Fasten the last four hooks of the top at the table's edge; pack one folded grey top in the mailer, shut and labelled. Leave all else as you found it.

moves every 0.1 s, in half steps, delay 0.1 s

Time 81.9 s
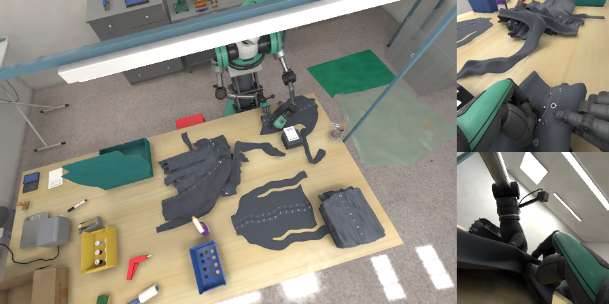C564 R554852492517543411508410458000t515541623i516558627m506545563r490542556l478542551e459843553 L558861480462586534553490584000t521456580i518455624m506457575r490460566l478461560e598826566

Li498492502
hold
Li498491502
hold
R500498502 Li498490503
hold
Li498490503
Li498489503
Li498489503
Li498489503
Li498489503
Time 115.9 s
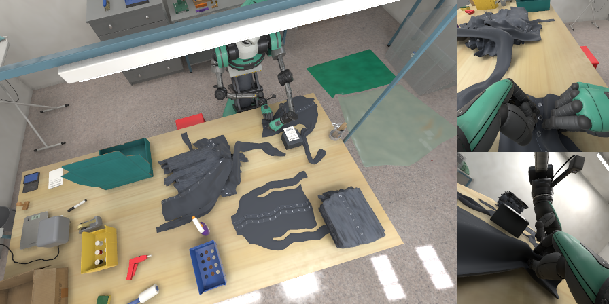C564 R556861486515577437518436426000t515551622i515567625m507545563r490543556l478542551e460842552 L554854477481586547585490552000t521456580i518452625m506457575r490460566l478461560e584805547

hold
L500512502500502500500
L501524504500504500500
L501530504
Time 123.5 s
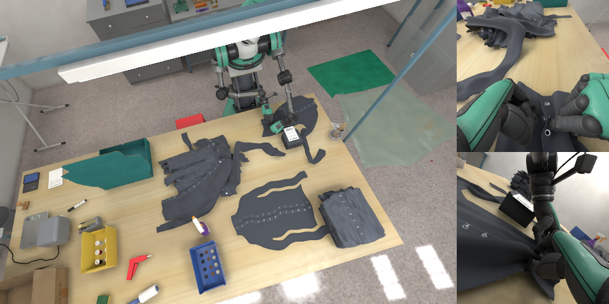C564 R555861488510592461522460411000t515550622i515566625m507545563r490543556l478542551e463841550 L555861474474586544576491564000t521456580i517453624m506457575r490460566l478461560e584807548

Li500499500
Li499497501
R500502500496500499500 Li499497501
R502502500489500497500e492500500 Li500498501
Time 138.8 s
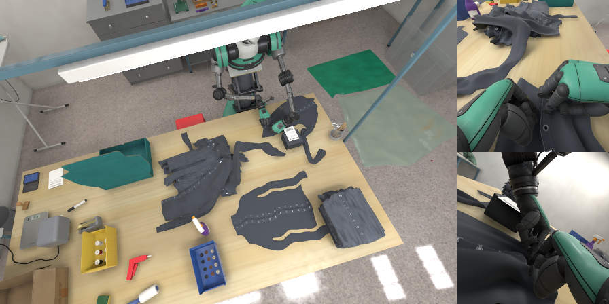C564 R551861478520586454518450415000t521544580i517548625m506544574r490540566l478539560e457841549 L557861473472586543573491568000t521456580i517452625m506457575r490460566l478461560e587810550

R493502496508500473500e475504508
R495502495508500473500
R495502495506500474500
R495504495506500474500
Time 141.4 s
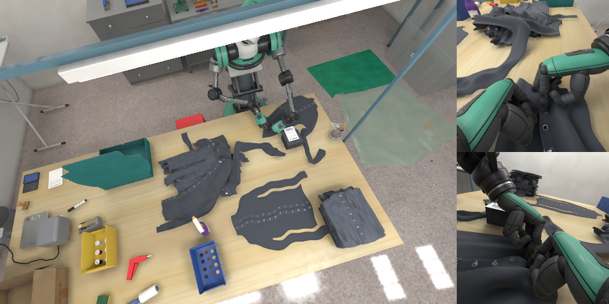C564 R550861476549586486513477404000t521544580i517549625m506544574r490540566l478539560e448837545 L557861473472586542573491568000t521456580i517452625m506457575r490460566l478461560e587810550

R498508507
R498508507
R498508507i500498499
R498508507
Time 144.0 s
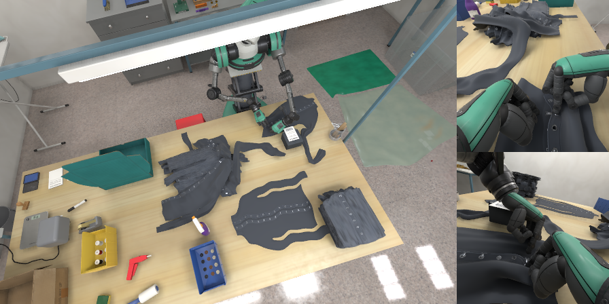C564 R549860481549585483511474404000t521543580i518544623m506544574r490540566l478539560e446839549 L557861473472586543573491568000t521456580i517452624m506457575r490460566l478461560e587810550

R493476506485508496500i499504502
R486482510483508496500
R482486511482510494500e483510525
R480490511482510494500
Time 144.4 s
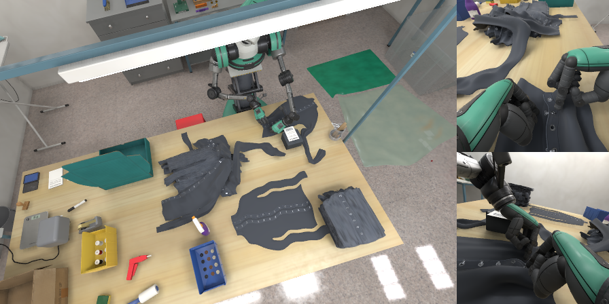C564 R549856482550582473506465406000t521544580i517547624m506544574r490540566l478539560e446841553 L557861473472586542573491568000t521456580i517452625m506457575r490460566l478461560e587810550

R485496508486508495500
R493498504
hold
hold
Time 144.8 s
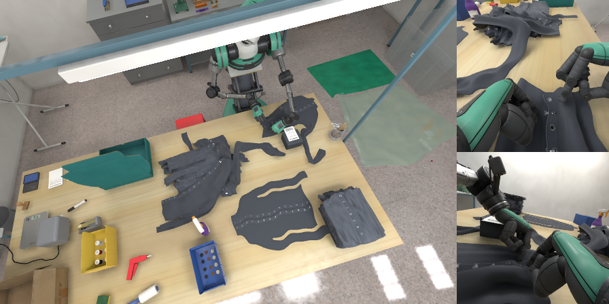C564 R545854484551577461500455411000t521544580i517548624m506544574r490540566l478539560e443843557 L557861473472586542573491568000t521456580i517452625m506457575r490460566l478461560e587810550

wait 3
R500502498
Li499493502
hold
R501502498
hold
hold
R506498499502498501500 L500500500
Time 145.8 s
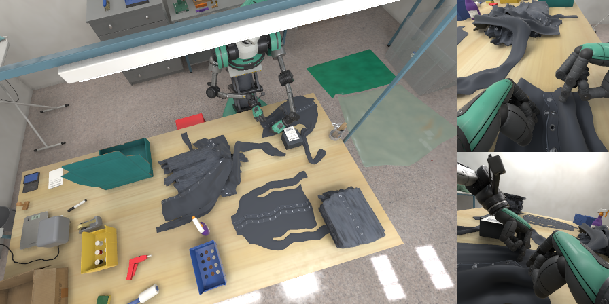C564 R545854484551577461500455411000t521544580i517548625m506544574r490540566l478539560e443843557 L557861473472586542573491568000t521456580i517452625m506457575r490460566l478461560e587810550

R514496497505496503500 L502488500
R517492494507496502500 L507484504500504500500i498493501
R519492495509496502500 L517486510500506500500
R517490496506496501500 L524494515500508500500i500504499
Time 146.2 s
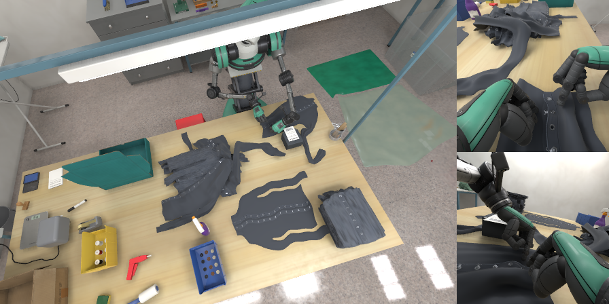C564 R547854483550579464502458409000t521544580i517548625m506544574r490540566l478539560e445842555 L558859473472586543573490567000t521456580i516446626m506457575r490460566l478461560e588810550

R516492498506496501500 L527500516500510500500i500503500
R512496497504498501500 L517508512500508500500i501506499
R510496498504498501500 L508514506
R508498498 L505520503
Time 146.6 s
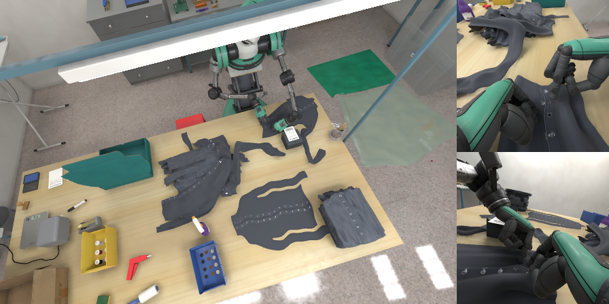C564 R551852482551580469504462408000t521544580i517548625m506544574r490540566l478539560e448841552 L562859476475586544577490563000t521456580i517449625m506457575r490460566l478461560e590810550

R508496498502498501500 L503522503
R507500496 L503522503i500501500
hold
R501502498
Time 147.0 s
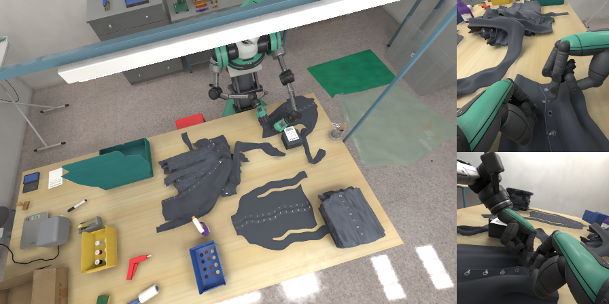C564 R552851483551581471505463407000t521544580i517548625m506544574r490540566l478539560e449841551 L562860476477588542578491562000t521456580i517452625m506457575r490460566l478461560e589810550

hold
hold
L502504508510496506500
L500490510510492506500
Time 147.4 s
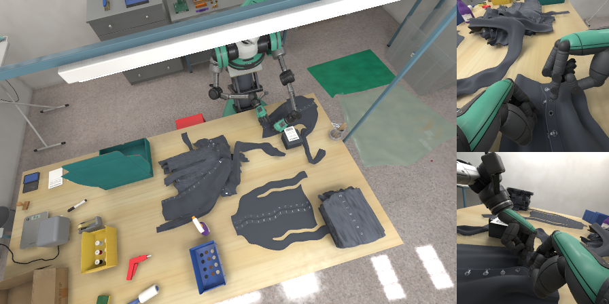C564 R552852483551581471505463407000t521544580i517548625m506544574r490540566l478539560e449841551 L562860475478588541577491563000t521456580i517453624m506457575r490460566l478461560e590810551

L501486512508480506500
L501486514506470507500e537542542
L501490512503476505500
hold
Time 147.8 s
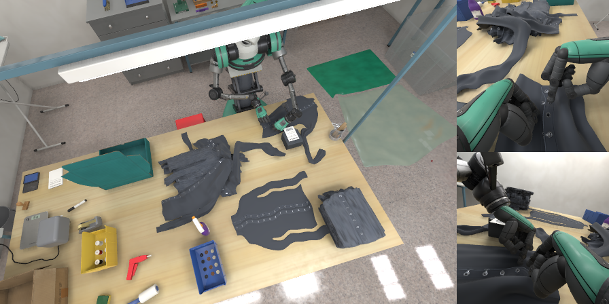C564 R552852482551581471505464407000t521544580i517548625m506544574r490540566l478539560e449841551 L562858477471587541570490571000t521456580i517453624m506457575r490460566l478461560e594817556

hold
hold
R508504498502500501500 L502502500493508498500
R514506497 L504504499485514496500
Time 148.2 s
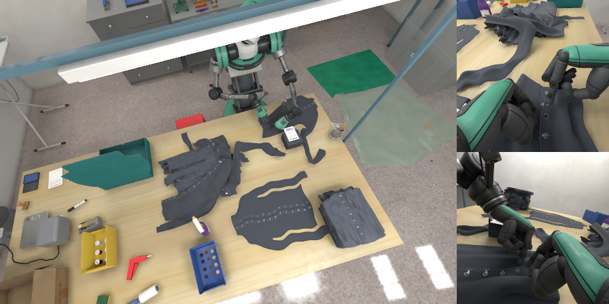C564 R552852482551581471505463407000t521544580i517548625m506544574r490540566l478539560e449841551 L562857478468586540567490574000t521456580i517453624m506457575r490460566l478461560e596818558

R516508496502498501500 L504508499480518495500
R513508495502498500500 L504510499482516494500
R509506496502498500500 L502512500
R508504498502500500500 L500514500496504499500
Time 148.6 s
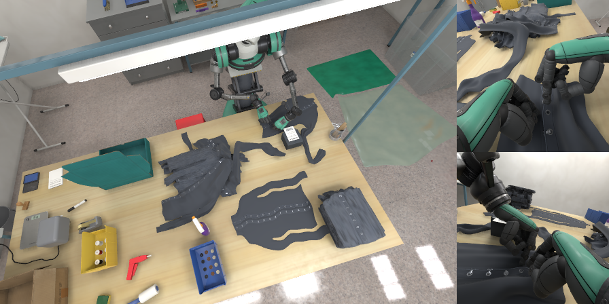C564 R555853481550582473506465406000t521544580i517548625m506544574r490540566l478539560e452841550 L563859477475591533574496567000t521456580i517453624m506457575r490460566l478461560e596818558

R508502498502500501500 L498516500
R508504498 L498512500
R504510499 L500508500
R500518500
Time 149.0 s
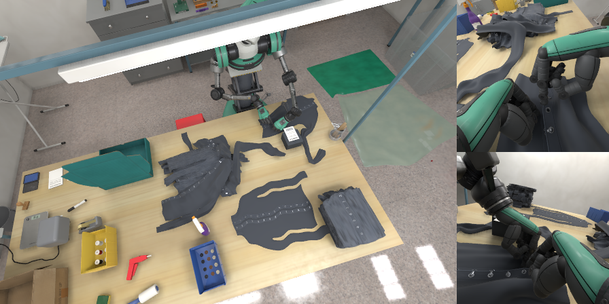C564 R556854481550583474507466406000t521544580i517548625m506544574r490540566l478539560e453840549 L563861477476592531575497566000t521456580i518454624m506457575r490460566l478461560e596819558

R500522498
R501520498 Li499497501
R503516497 Li499496501
R501512498
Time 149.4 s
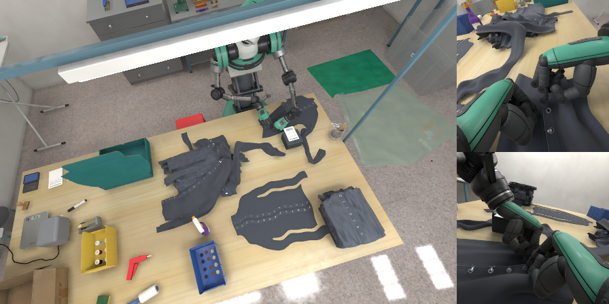C564 R556857481550583474507467406000t521544580i517548625m506544574r490540566l478539560e454841550 L563861477476592531575497566000t521456580i518455624m506457575r490460566l478461560e596819558

R501512498
R501510498
R502510500e497498497 Li499495502
R500510500
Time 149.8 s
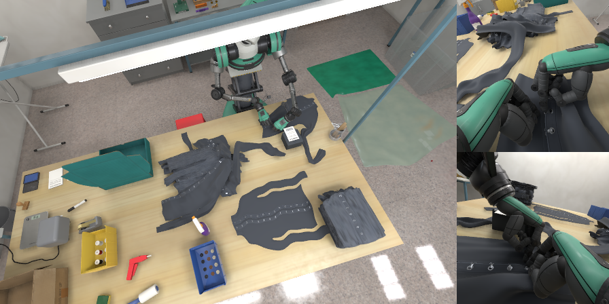C564 R557860480550583474507466406000t521544580i517548624m506544574r490540566l478539560e454841551 L563861477476592531575497566000t521456580i518455623m506457575r490460566l478461560e596819558

hold
Li499494502
Ri500499500 Li499493502
Li499493502
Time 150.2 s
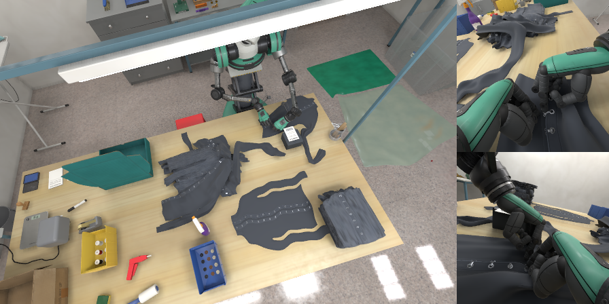C564 R557861480550583474507466406000t521544580i517548624m506544574r490540566l478539560e453841551 L563861477476592531575497566000t521456580i518454624m506457575r490460566l478461560e596819558

Li499492502
R500494498
R500482500
R500470500
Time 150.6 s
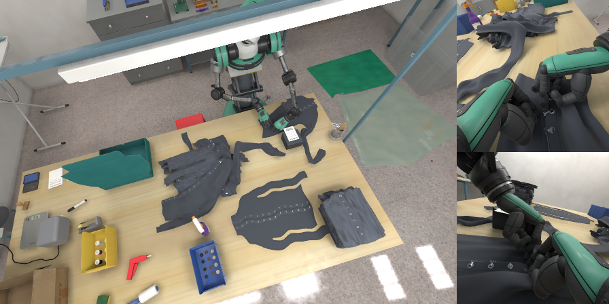C564 R557861480550583474507467406000t521544580i517548624m506544574r490540566l478539560e453841551 L563861477476592531575497566000t521456580i518454624m506457575r490460566l478461560e596819558

R500466502 Li498492502
R497476505 Li498491502
R495494512i500501500
R493512512
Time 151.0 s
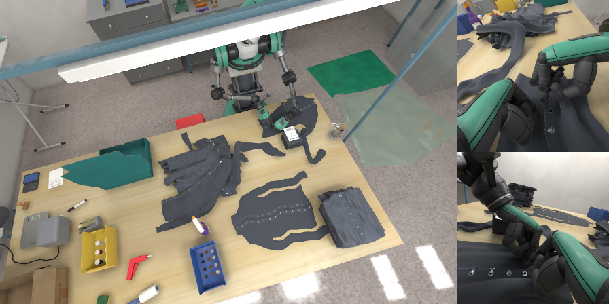C564 R557855481550583474507466406000t521544580i517547624m506544574r490540566l478539560e453841549 L563861477476592531575497566000t521456580i518454624m506457575r490460566l478461560e596819558

R496522509i500501500 Li498490503
R500522502
R502520500i500502501 Li498490503
R502516500i500502501 Li498490503
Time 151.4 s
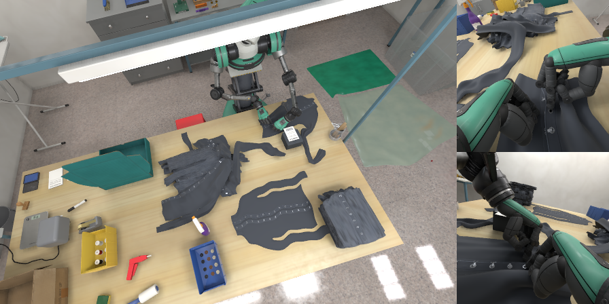C564 R555859483550583474507466406000t521544580i518545624m506544574r490540566l478539560e452842552 L563861477476592531575497566000t521456580i517453624m506457575r490460566l478461560e596819558

R500514500
R500512498 Li498490503
Ri499501500
Li498490502
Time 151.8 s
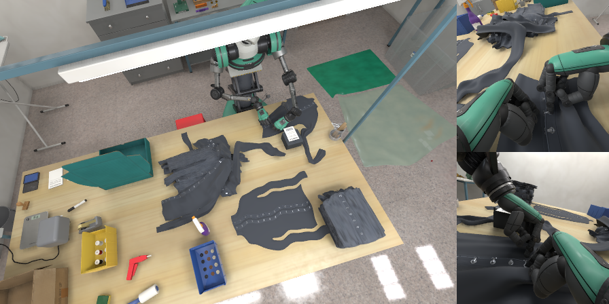C564 R556861483550583474507466406000t521544580i518547624m506544574r490540566l478539560e452842552 L563861477476592531575497566000t521456580i517452624m506457575r490460566l478461560e596819558

hold
Li498492502
Ri499503501
R501502496 Li498492503
